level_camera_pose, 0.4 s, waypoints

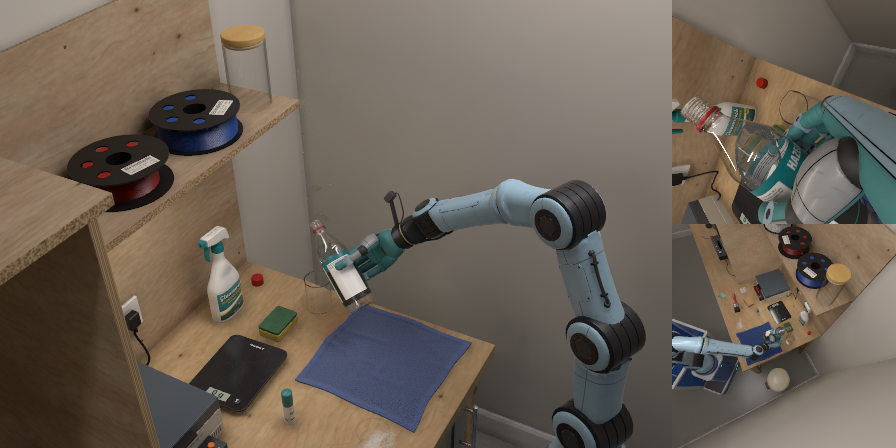R -58 1191 1534, -87 25 -43, -16 68 71, 59, tips 17 15 148, 25 93 149, 4 92 149, -15 91 145, -33 90 130. Camera 1400, -3 57 82, 100 5 0
R485798634413525457484568571059t500500500i500500500m500500500r500500500l500500500

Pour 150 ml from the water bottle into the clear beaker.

R489817633416527453488576564044t504525496i500486498m500491498r501494499
